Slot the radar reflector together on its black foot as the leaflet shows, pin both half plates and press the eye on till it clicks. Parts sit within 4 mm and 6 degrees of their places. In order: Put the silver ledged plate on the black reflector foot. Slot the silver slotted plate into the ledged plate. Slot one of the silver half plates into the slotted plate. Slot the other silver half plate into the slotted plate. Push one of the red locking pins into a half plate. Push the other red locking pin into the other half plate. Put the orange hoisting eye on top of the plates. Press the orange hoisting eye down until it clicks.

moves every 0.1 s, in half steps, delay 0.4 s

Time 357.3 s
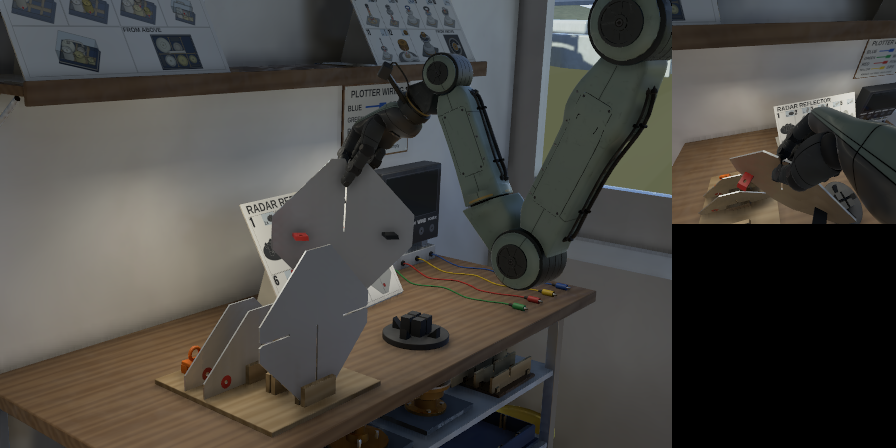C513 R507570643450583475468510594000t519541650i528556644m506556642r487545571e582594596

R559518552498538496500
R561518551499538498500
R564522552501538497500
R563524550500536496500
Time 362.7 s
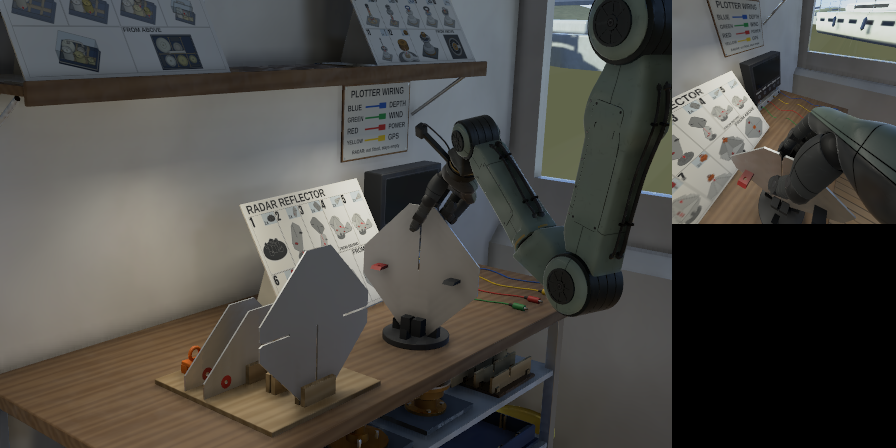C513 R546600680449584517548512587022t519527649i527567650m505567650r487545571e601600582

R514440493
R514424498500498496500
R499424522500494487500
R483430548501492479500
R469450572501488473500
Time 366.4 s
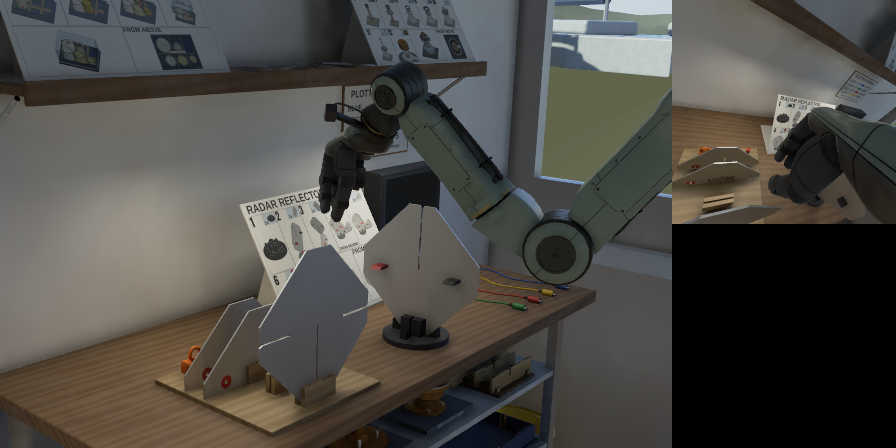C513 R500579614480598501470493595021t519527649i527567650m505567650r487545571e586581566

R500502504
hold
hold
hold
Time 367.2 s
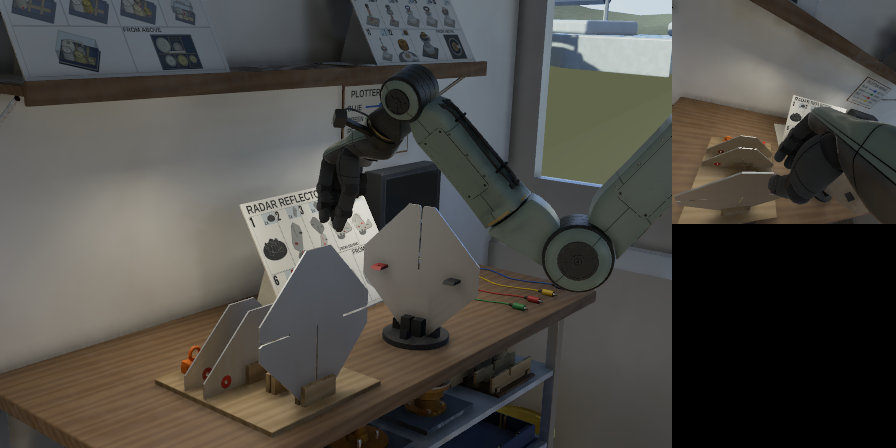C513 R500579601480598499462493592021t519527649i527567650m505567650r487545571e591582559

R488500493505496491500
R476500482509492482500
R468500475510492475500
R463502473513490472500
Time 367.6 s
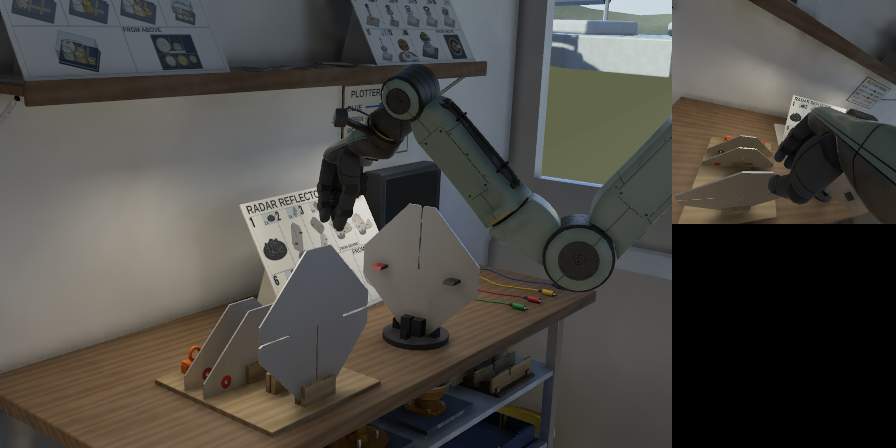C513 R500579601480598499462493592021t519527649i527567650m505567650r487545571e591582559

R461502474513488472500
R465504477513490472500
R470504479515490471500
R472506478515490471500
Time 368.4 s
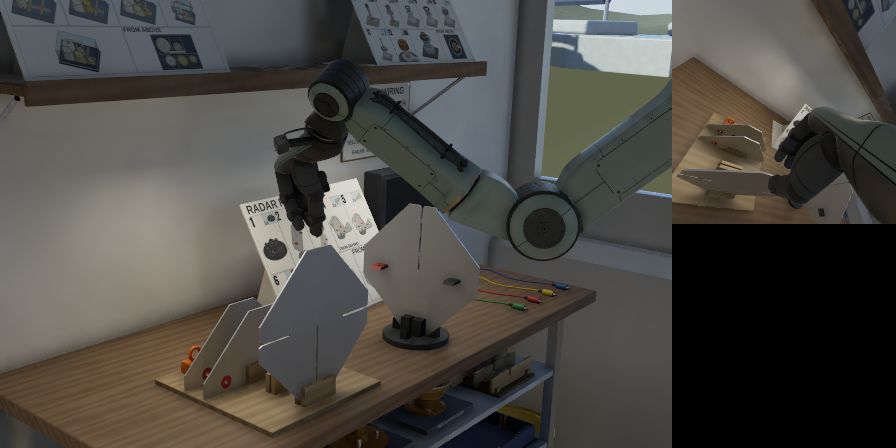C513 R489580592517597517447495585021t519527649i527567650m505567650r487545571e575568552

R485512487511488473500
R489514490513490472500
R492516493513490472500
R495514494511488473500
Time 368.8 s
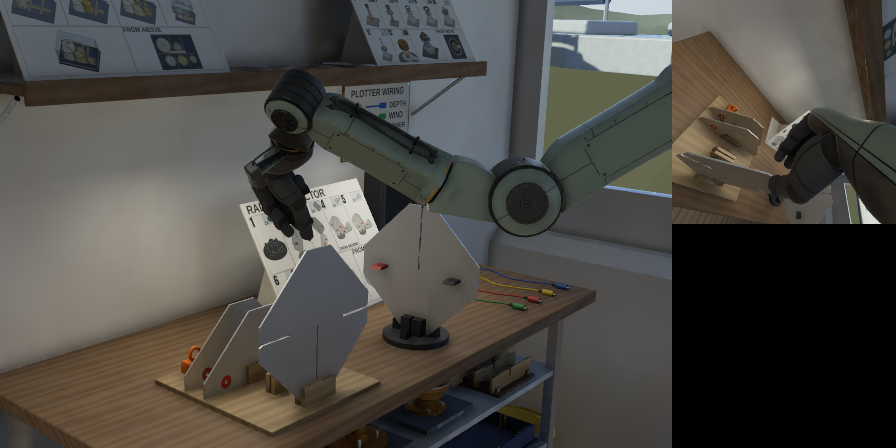C513 R484582589540587529439501579021t519527649i527567650m505567650r487545571e565557547

R498512496508490479500
R501510497506494484500
R504506498504496489500
R502504499
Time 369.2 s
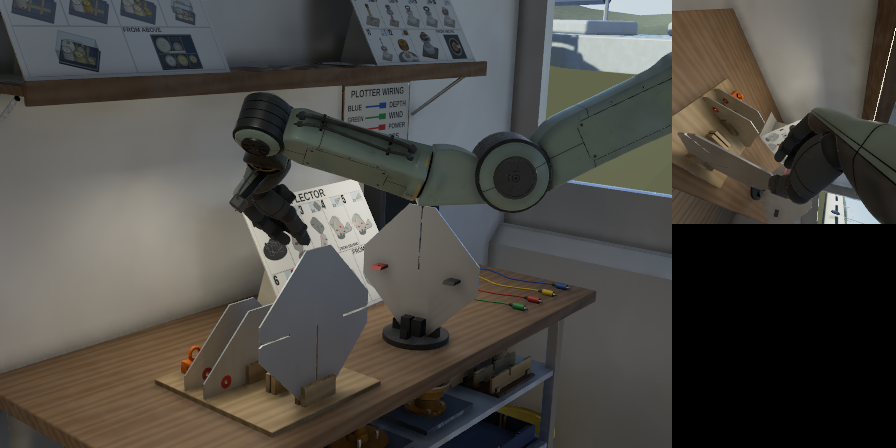C513 R483585587554574540434507575021t519527649i527567650m505567650r487545571e560550544

hold
R500500500500500500500
hold
hold
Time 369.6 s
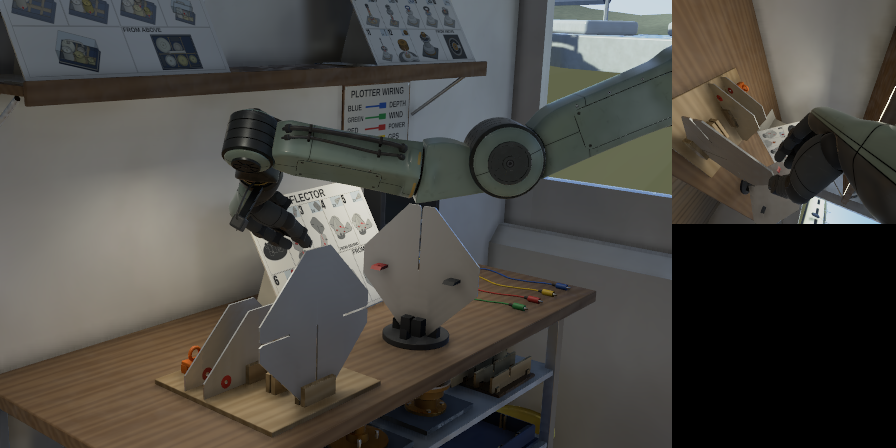C513 R484586587560566545432512572021t519527649i527567650m505567650r487545571e558544543

R504512505
R508526512
R511536515
R511540515
R511542515
R513540514
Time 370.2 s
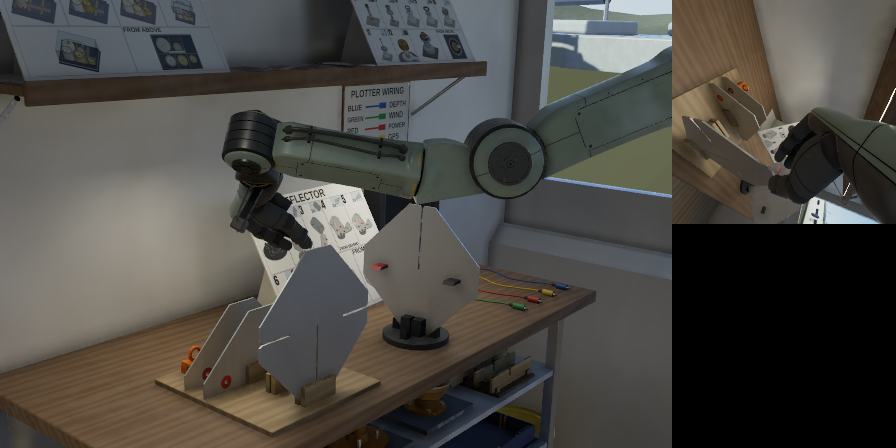C513 R484587588560566545432512572021t519527649i527567650m505567650r487545571e558545543

R510530511
R505518506
R504508503
hold
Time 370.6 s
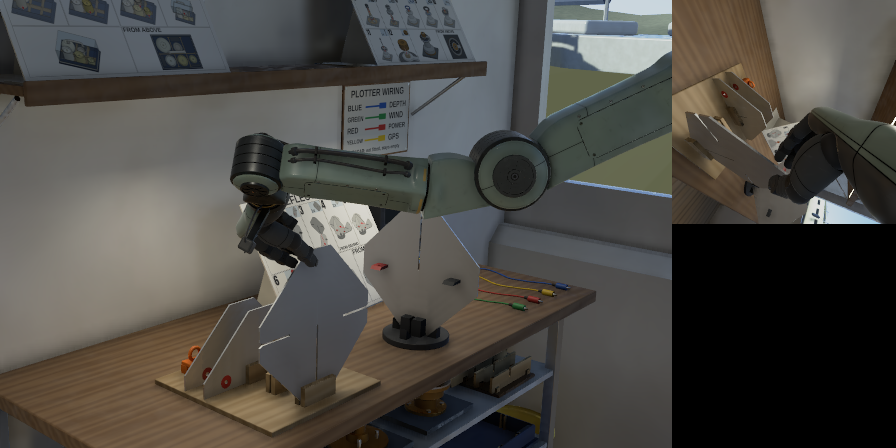C513 R486596591560566545432512572021t519527649i527567650m505567650r487545571e560549545

hold
hold
Rt500516501i500490496m501486492
Rt500517500i500487495
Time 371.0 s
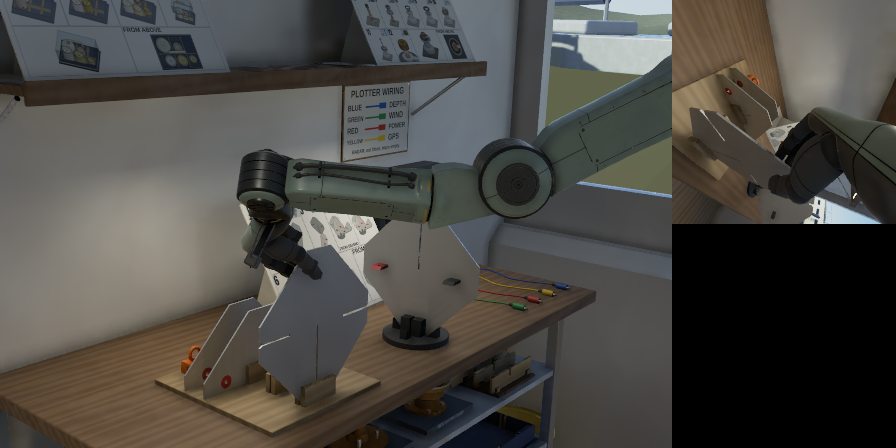C513 R488601593560566545432512572021t519527649i527567650m505567650r487545571e562552545

Rt500519499i500486494m501486492
Rt501516497i499491495m500487490
Rt503526493i499490494m500487490
Rt503530490i498487492
Rt503534488i498486492m500488491
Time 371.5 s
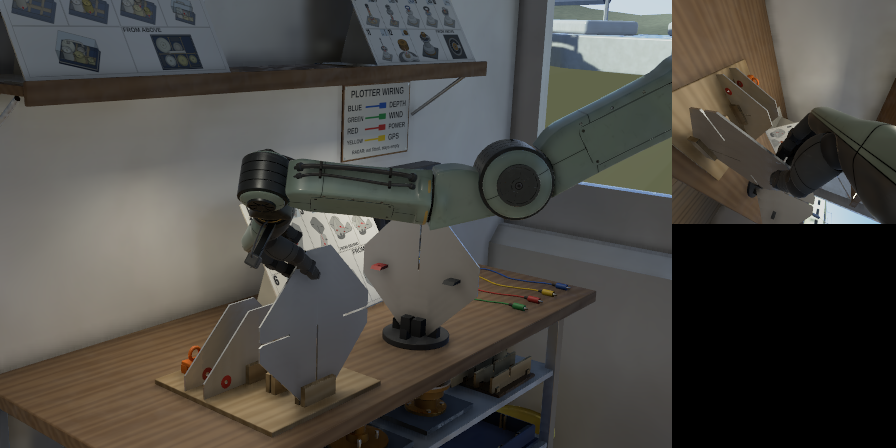C513 R488601593560566545432512572002t519537650i527559647m506557644r487545571e562552545

Rt502536486
Rt502537485
Rt502538484
hold
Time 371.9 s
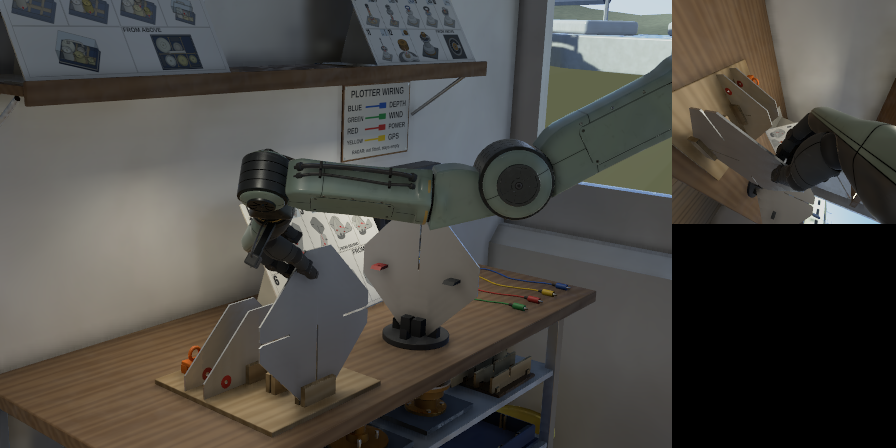C513 R488601593560566545432512572000t519539650i528555645m507555642r487545571e562552545

hold
R500480500
R500460500
R500450500
R502448499
R500460500
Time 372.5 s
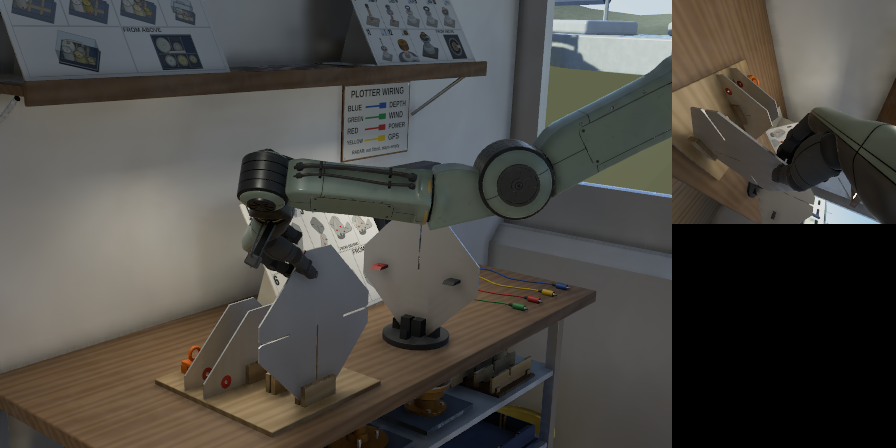C513 R488600593560566545432512572000t519540650i528555645m506555642r487545571e562553545

R499478498
R500492500
R500496500
hold
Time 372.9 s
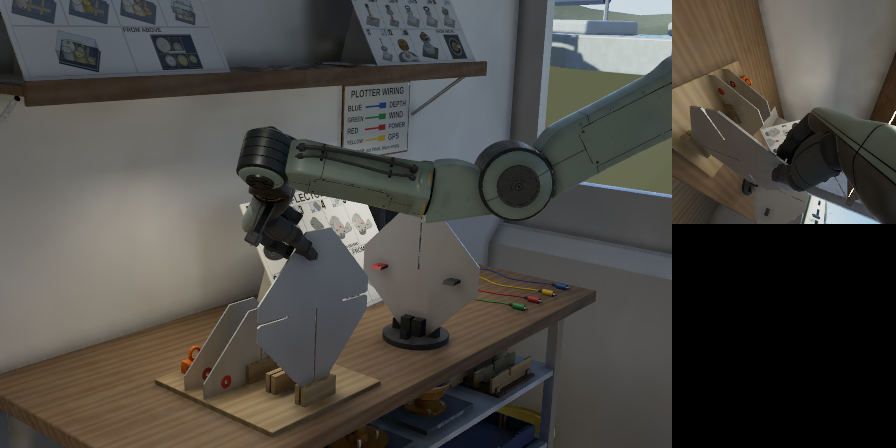C513 R488591593559566545432512572000t519540650i528555645m506555642r487545571e562552545

hold
hold
hold
hold
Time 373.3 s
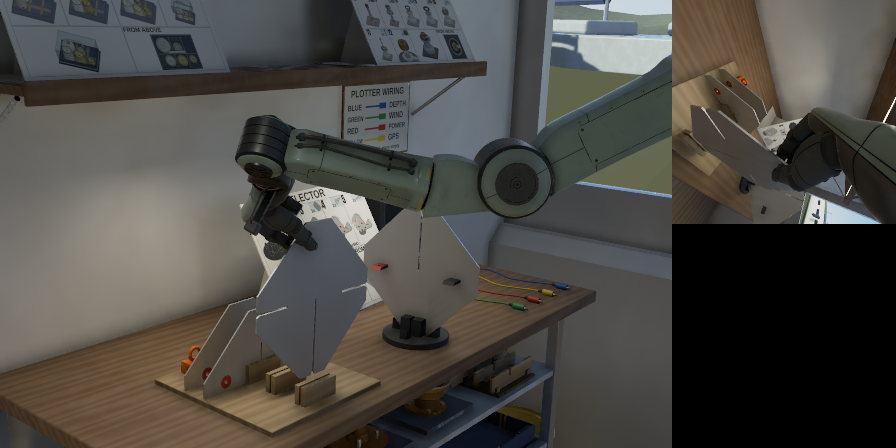C513 R488589593560566545432512572000t519540650i528555645m506555642r487545571e562552545

R502496499
hold
hold
hold
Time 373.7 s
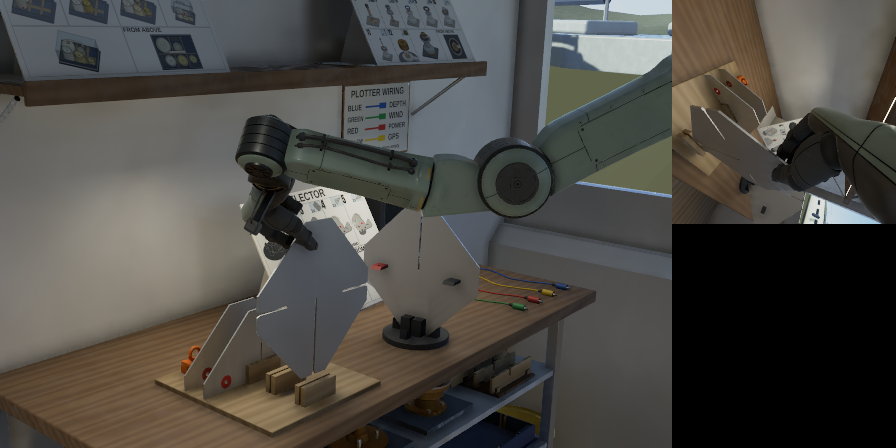C513 R488589593560566545432512572000t519540650i528555645m506555642r487545571e562552545

R505482506
R512462516502498499500
R523444536
R533432551
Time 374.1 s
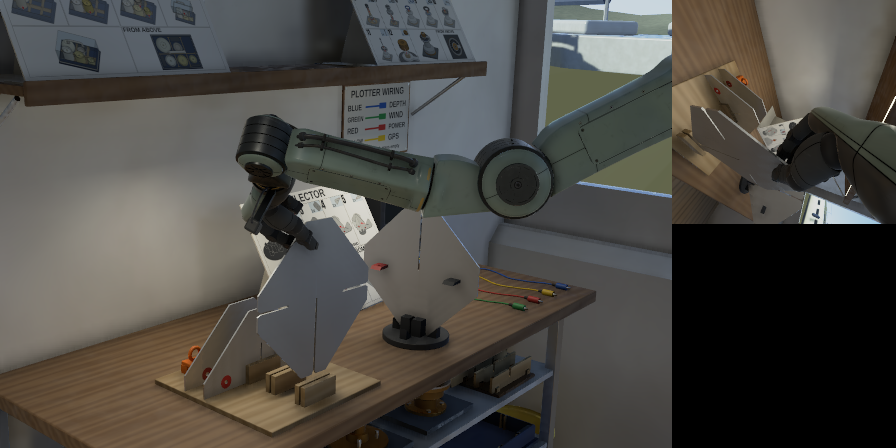C513 R488588593560566545432512572000t519540650i528555645m506555642r487545571e562552545

R540428561
R541428565501500497500
R542430566
R542430566501498497500
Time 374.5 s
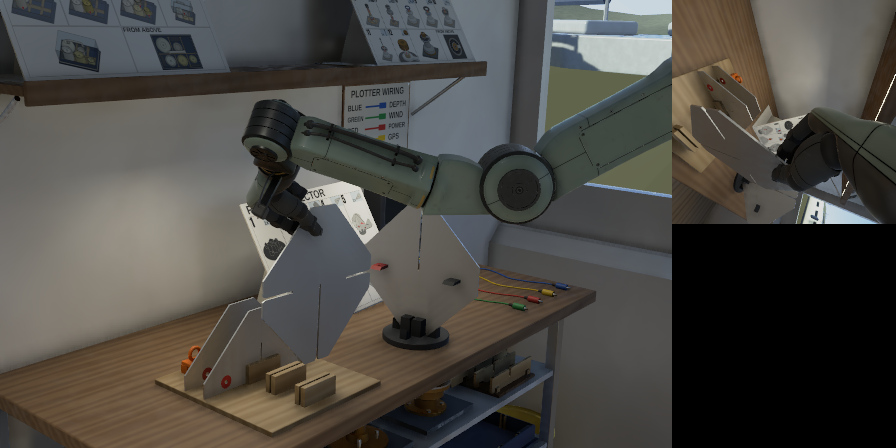C513 R490581597559566546431511572000t519540650i528555645m506555642r487545571e563554547

R542430566
R543430568
R544430570
R544432570504498498500
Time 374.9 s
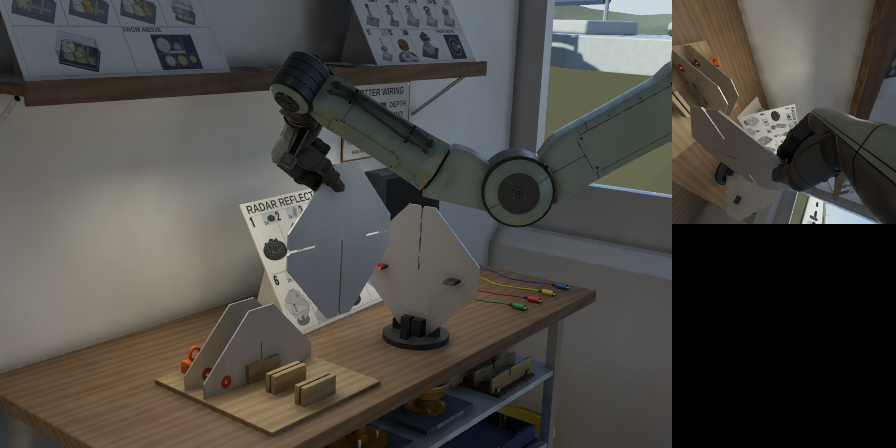C513 R499566611559566546431512571000t519540650i528555645m506555642r487545571e566557555

R545432567
R547434567
R548436570501498497500
R551440571
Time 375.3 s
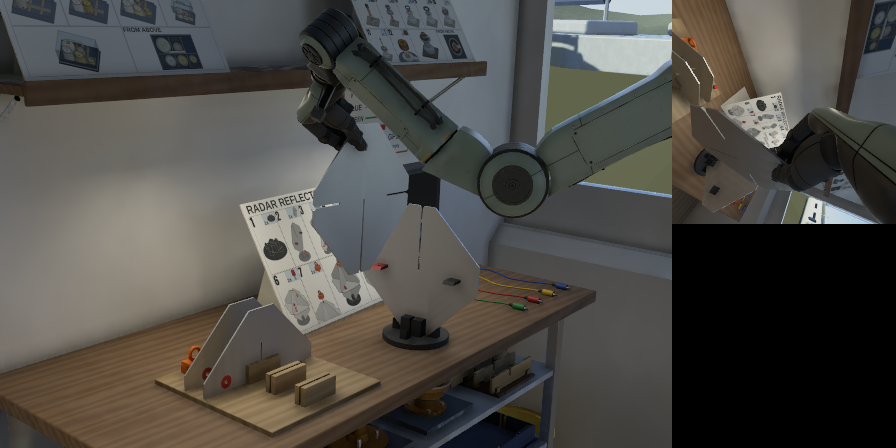C513 R510549629559566547430512570000t519540650i528555645m506555642r487545571e567555566

R554444572502496499500
R555452576504496498500
R556464578503496496500
R556480578501494497500
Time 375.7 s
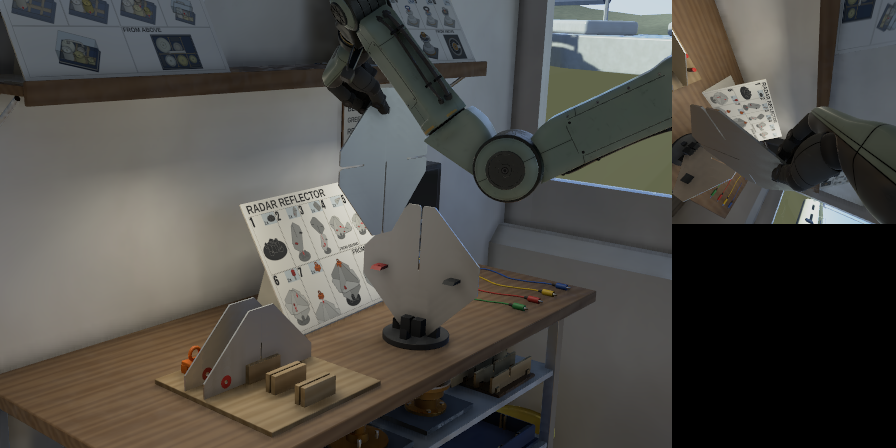C513 R521534645558565549429512569000t519540650i528555645m506555642r487545571e567550577

R551500567
R540512552503496501500
R527516534
R517510518
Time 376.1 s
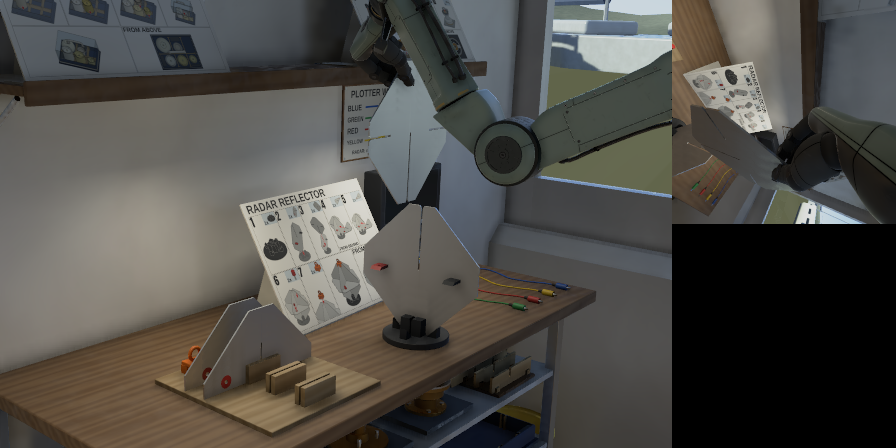C513 R531526660557564551427512567000t519540650i528555645m506555642r487545571e570548586

R509508509500500500500
R504504505
R504502503
R503500501
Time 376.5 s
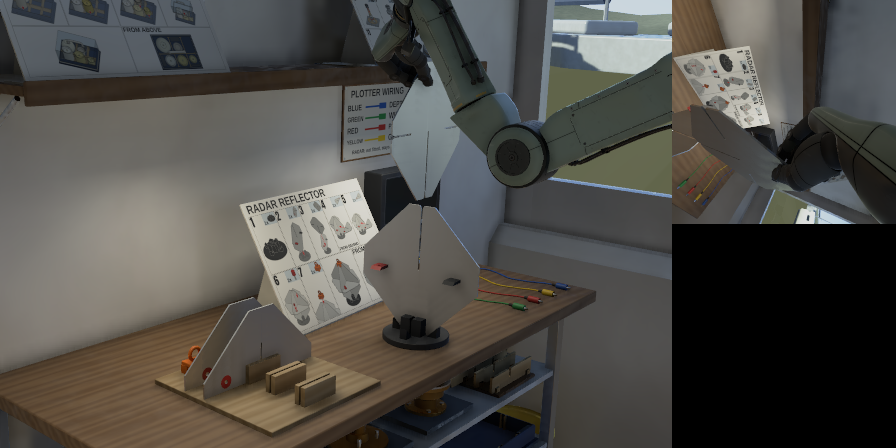C513 R540528672556564553425511565000t519540650i528556645m506555642r487545571e577551594

R502498499
hold
hold
hold
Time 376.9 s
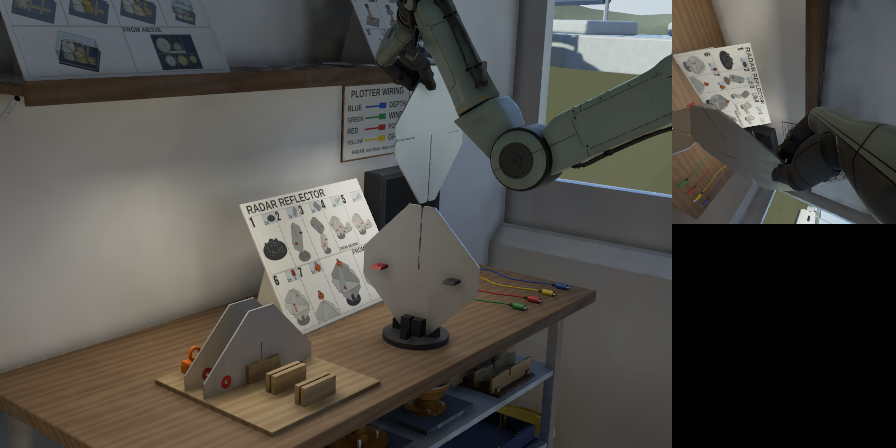C513 R542530674555564553425511565000t519540650i528555645m506555642r487545571e579552595

hold
R499498498500498500500
hold
R499498498
R497500499
R497504499
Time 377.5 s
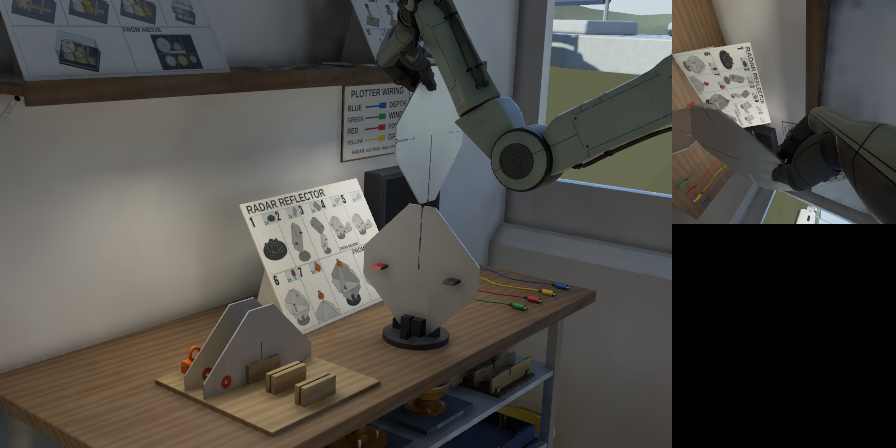C513 R542530674555564553425511565000t519540650i528555645m506555642r487545571e579552595

R499506498
R501508497500500500500
R501510497
R501508497
